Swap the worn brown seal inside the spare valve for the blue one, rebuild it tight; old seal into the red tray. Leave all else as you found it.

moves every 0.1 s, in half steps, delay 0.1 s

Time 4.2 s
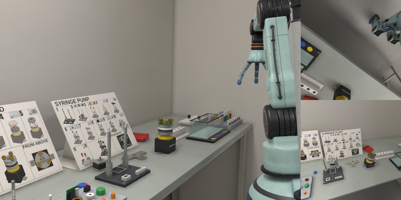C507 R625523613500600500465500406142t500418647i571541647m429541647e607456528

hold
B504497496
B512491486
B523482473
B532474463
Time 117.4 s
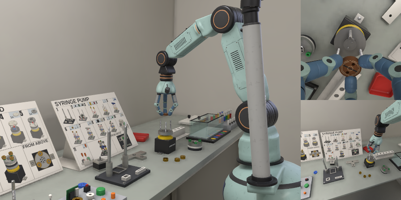C507 R519558610500600500410500544026t500479646i517510646m481511647e573460554

R460508586500470500500i490493495m511493495
R455524584502470500500
R453536574502470500500
R452546570502470501500
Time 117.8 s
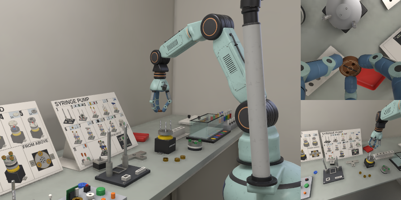C507 R510560628500600499403500523026t500479646i517510646m481511646e562469568

R449552568502470501500
R448554565502470501500
R448556563500470502500
R451554560500472502500
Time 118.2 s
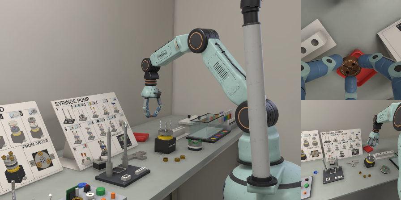C507 R499571642500600500400500501026t500479646i517510646m481511646e552484582

R459546550502478501500
R471532534502484501500
R484518518502490501500
hold
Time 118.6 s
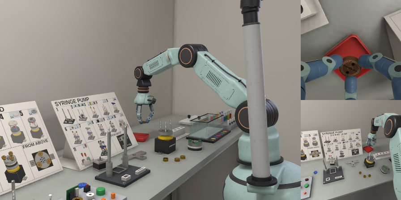C507 R491580652500600499401500485026t500479646i517510646m481511646e546495589

hold
hold
R493514512500490500500
R486532526500478498500
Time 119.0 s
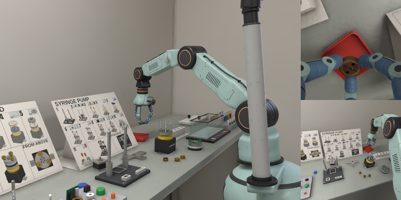C507 R490580652499600500401499484026t500479646i517510646m481511646e546496589

R483550537500470498500
R481558540500468500500
R485558529502478501500
R491552515502488501500
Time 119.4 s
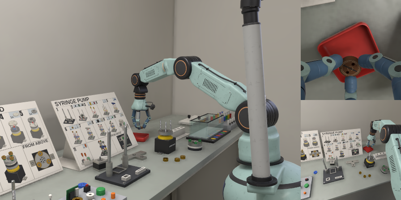C507 R487591660500600500407500463026t500479646i517510646m481511646e542511596

R497544505
R500538502i490494495m510492494
R500524500500500500500
hold
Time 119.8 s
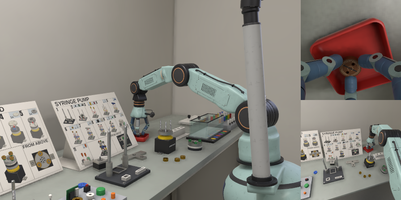C507 R486601661500600500408500460026t500478646i517510646m481510646e541515597

hold
Rt500507497i492495496m509494496
Rt500506498i494496497m507495497
R500504500
R500508500
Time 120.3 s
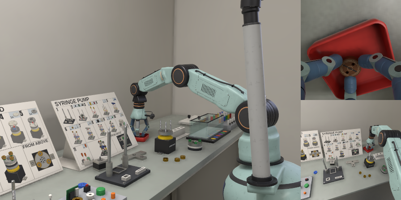C507 R486601661500600500408500460026t500478647i517510646m481510646e541515597

R500508500
R500508500
hold
R500500500
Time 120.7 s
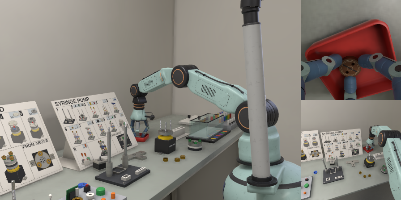C507 R486602661500600500408500460026t500478647i517510646m481510646e540516597

Rt500508497i493495497m508495496
hold
hold
hold
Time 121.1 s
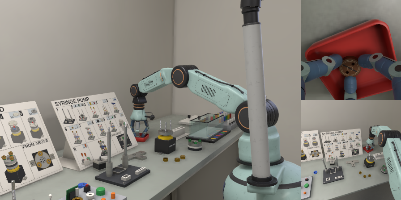C507 R486602661500600500408500460026t500478647i518510646m481510646e540516597

hold
Rt500507497m507495497
R500498500t500503499i497498499m503498499
R500498500500498500500t500499500i501500500m499500500
R500498500500496500500t500497500i502501500m498501500
Rt500497500i502501500m498501500
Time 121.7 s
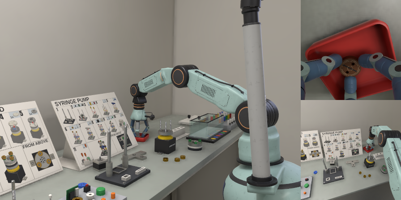C507 R486602661500600500409500459029t500477647i519510647m480511646e540516597

R500498500i502501500
Ri502502500
Rm500501500
Rm500501500
